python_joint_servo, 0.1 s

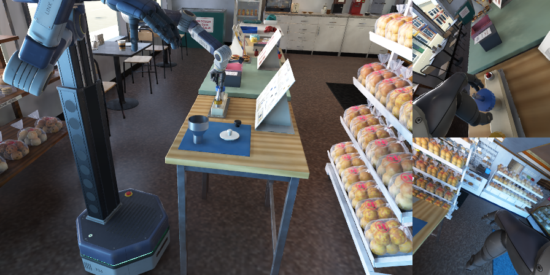R joints 66 77 -33 94 76 -97 12, 491 -359 1323, 17 21 -96, 98 7 19, 96, tips 15 -12 123, 21 106 124, 4 106 125, -13 107 122, -28 104 102. L joints 60 78 -113 78 59 -94 143, 423 460 946, 0 0 -100, 45 -89 0, 62, tips 15 -8 124, 24 -85 125, 6 -85 126, -10 -40 66, -21 -39 60. Torso joints 709. Base. Camera 849 -998 1460, -28 83 -48, 94 34 2
right.servo_j([1.150, 1.347, -0.582, 1.638, 1.330, -1.689, 0.214])
right.gripper.move(0.096)
right.move_thumb(0.015, -0.012, 0.123)
right.move_index(0.021, 0.106, 0.124)
right.move_middle(0.004, 0.106, 0.125)
right.move_ring(-0.013, 0.107, 0.122)
right.move_little(-0.028, 0.104, 0.102)
left.servo_j([1.044, 1.368, -1.973, 1.363, 1.036, -1.649, 2.504])
left.gripper.move(0.062)
left.move_thumb(0.015, -0.008, 0.124)
left.move_index(0.024, -0.085, 0.125)
left.move_middle(0.006, -0.085, 0.126)
left.move_ring(-0.010, -0.040, 0.066)
left.move_little(-0.021, -0.039, 0.060)
torso.move(0.709)
base.move(0.000, 0.000, 0.000)

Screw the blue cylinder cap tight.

left.servo_j([1.045, 1.369, -1.976, 1.364, 1.031, -1.643, 2.494])
left.gripper.move(0.052)
left.move_thumb(0.015, -0.013, 0.124)
left.move_index(0.023, -0.080, 0.125)
left.move_middle(0.007, -0.080, 0.126)
